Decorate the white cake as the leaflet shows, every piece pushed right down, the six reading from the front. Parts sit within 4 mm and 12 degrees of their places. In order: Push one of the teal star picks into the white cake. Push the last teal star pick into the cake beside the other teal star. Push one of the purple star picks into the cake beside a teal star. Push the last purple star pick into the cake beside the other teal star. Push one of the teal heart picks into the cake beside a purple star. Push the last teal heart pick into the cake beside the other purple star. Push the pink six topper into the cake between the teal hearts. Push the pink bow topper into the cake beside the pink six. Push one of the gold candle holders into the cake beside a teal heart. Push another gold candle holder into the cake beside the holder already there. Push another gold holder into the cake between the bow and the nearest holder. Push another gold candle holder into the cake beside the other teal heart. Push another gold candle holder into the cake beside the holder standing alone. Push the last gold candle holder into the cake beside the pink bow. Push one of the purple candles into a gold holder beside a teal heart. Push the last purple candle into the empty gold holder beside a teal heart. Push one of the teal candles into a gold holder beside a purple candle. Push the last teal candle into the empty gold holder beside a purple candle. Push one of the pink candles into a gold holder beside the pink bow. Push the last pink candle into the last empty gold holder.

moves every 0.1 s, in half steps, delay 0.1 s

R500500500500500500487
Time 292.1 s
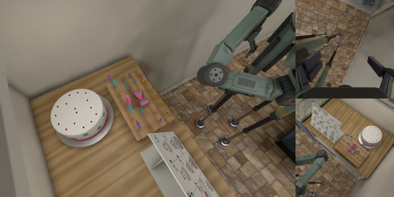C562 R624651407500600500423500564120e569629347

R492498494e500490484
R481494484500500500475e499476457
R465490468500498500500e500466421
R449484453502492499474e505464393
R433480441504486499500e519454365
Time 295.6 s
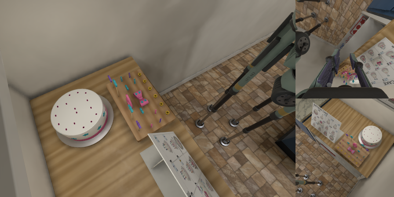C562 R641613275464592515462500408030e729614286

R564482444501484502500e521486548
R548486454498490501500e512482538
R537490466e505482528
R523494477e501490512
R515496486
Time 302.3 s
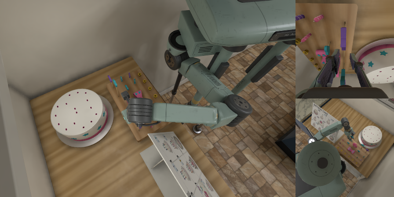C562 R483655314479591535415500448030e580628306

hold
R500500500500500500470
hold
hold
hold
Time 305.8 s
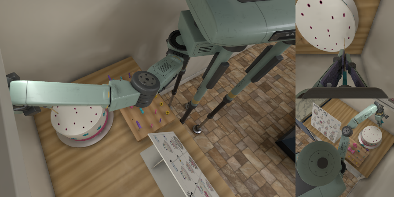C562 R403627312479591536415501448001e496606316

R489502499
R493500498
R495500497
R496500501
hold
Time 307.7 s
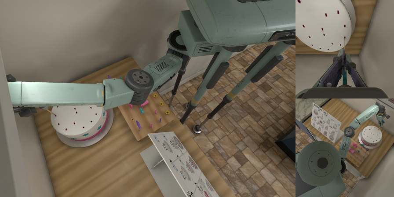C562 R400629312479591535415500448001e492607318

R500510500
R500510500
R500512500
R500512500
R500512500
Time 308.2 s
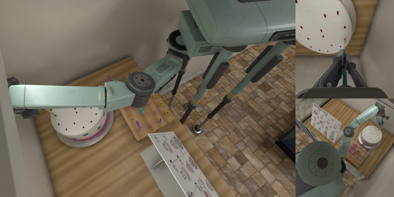C562 R400632312479591535415500448001e493608316

R500510500
R500510500
R500512500
R500512500
R500512500
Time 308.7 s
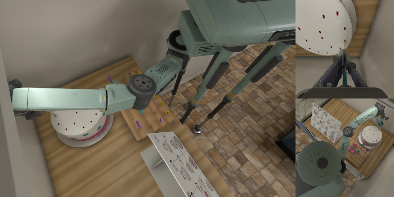C562 R400635312479591535415500448001e494610315

R500512500
R500512500
R500510500
R500506500
hold
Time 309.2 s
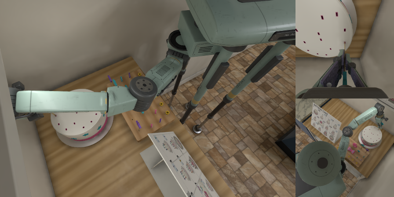C562 R400638312479591535415500448001e495611314

hold
hold
R500502500500500500524
hold
hold
hold
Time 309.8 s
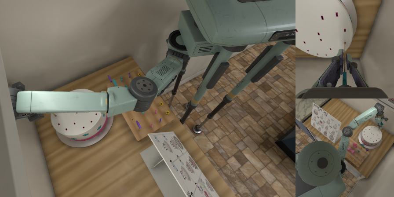C562 R400638312479591535415500448011e495612313

R500498500
hold
hold
hold
R505494495
R511484485
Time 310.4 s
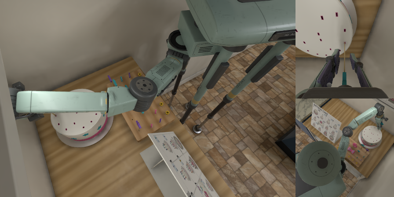C562 R400638312479591535415500448030e495611313

R522476465
R533478446
R549482436
R561486441
R574488466
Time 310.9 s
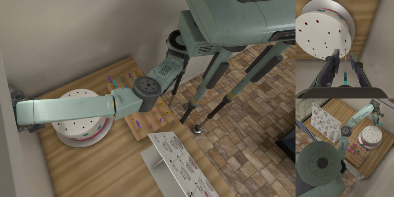C562 R408633300478591535415500448030e498610312

R587490500e603488461
R592492536
R588492562
R582492578
R576492586
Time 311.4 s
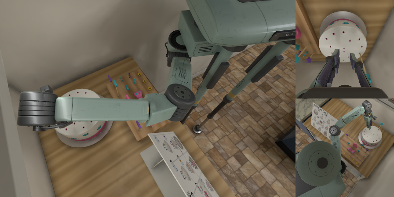C562 R428630304478591534415499447030e524607304

R575494590
R575494590
R572494587
R572492585
R566494578e545514499
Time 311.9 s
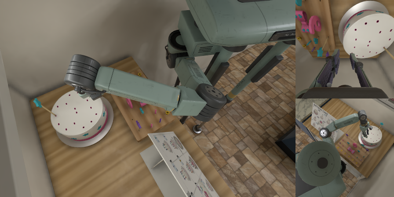C562 R450629329478592534415499447030e546605303

R554496566e531522494
R543500553
R531502539
R521504526
R512508515
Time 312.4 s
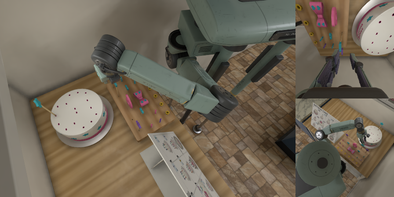C562 R462628342478591534415499447030e556608303

R506508509
R503506505500502500500
R503502503
hold
hold
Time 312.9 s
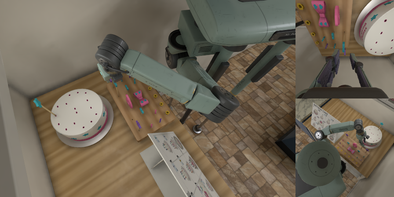C562 R464629345479591534415500448030e558609303

R500502500
hold
hold
hold
R500516500
R502534501
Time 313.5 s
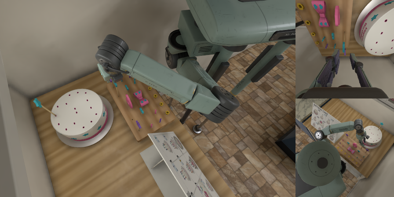C562 R464630345479591535414500448030e558609303

R502558501
R502576499
R500580500e513536493
R500576500e513532495
R500562500e509526496
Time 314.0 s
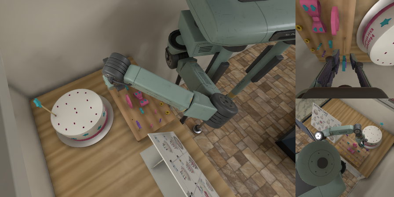C562 R464647345479591535415500448030e560617301

R500546500e507520496
R502528499
R502518499
R499510498
R499506498
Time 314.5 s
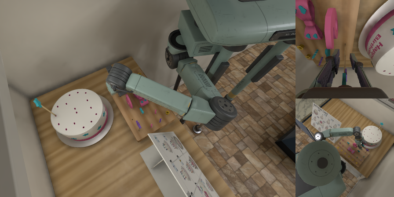C562 R464657345479591535415500448030e562622300

hold
hold
R500500500500500500470
hold
hold
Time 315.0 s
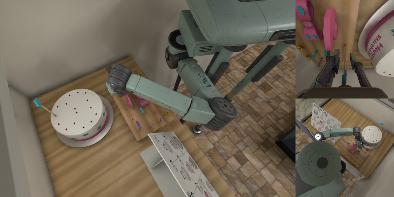C562 R464657345479591535415500448027e562622300

hold
hold
hold
hold
hold
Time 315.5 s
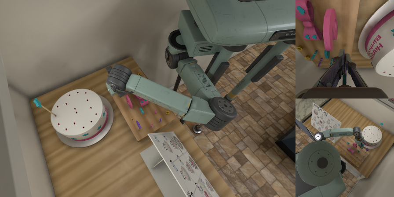C562 R464657345479591535415500448001e562622300

hold
hold
R501486502
R501470502
R501454502
R500444500
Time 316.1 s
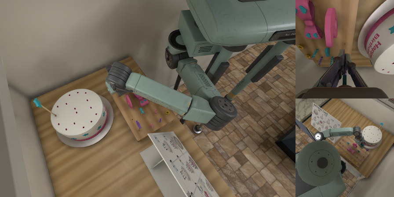C562 R464654345478591534415499448001e562621300

R495432495
R485424489
R464428474
R445434456
R428442444e431462506
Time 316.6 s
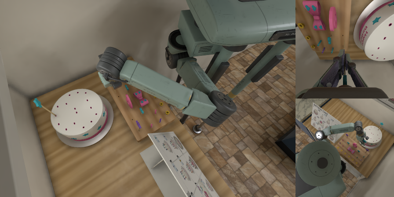C562 R461637342479591535414500448001e556613301

R420454440
R417474437498498501500
R412492432
R407502429
R408504431
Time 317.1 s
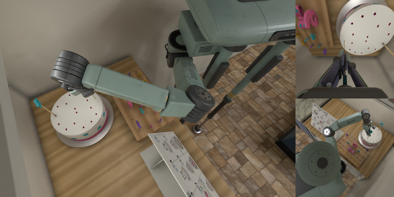C562 R440626326480591536414501448001e535607302

R409502429
R414502431
R420504438
R431506448
R448506460
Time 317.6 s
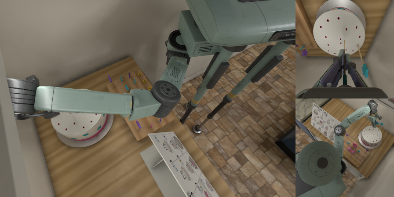C562 R417627309480591536414501448001e510608308

R461504469
R474504478
R482504486
R492504492
R495502495
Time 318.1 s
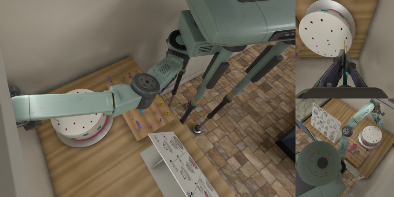C562 R408628302479591535415500448001e496608315

R495500497
R497500497
hold
hold
hold
